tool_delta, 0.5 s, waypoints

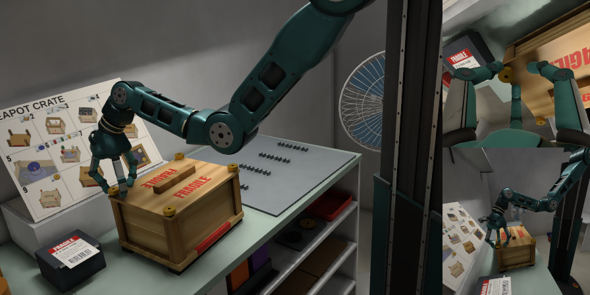R -303 438 895, 0 100 0, 100 0 -8, 46, tips 0 -33 153, 26 15 153, -26 15 152. Base. Camera 619, -4 37 93, 99 11 0

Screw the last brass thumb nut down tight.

R501533500500500500494t500509498i500500499m499500500 B500500500
